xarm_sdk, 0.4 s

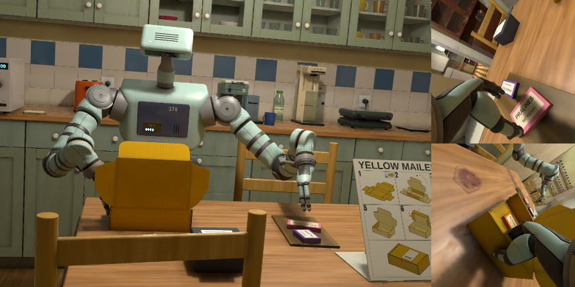R 564 -133 35, 19 2 -98, -9 100 0, 3, tips 15 32 104, 19 48 105, 4 48 104. L 562 438 84, 6 22 -97, -96 28 0, 69, tips 13 2 104, 18 -80 106, 3 -80 105. Base. Camera 2028 -8 460, -98 11 -14, 10 99 8
right.set_servo_cartesian([564.2, -132.9, 35.4, 179.9, 11.0, -174.8])
right.set_gripper_position(36)
right.move_thumb(15.2, 32.0, 104.0)
right.move_index(19.1, 47.9, 104.9)
right.move_middle(3.9, 48.1, 104.1)
left.set_servo_cartesian([561.6, 438.1, 84.2, 180.0, 13.0, -106.3])
left.set_gripper_position(726)
left.move_thumb(12.6, 1.6, 104.4)
left.move_index(17.5, -79.8, 105.6)
left.move_middle(3.1, -79.8, 105.2)
base.move(0.0, 0.0, 0.0)

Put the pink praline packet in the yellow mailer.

right.set_servo_cartesian([564.1, -133.1, 35.6, 179.8, 11.0, -174.8])
right.set_gripper_position(0)
right.move_thumb(18.6, 60.0, 89.0)
right.move_index(16.2, 29.4, 95.7)
right.move_middle(4.1, 39.6, 100.2)
left.set_servo_cartesian([562.5, 436.8, 60.0, 180.0, 13.0, -106.3])
left.move_thumb(12.7, 1.5, 104.4)
left.move_index(17.5, -79.9, 105.6)
left.move_middle(3.1, -79.3, 105.2)
base.move(0.0, 0.2, 0.0)
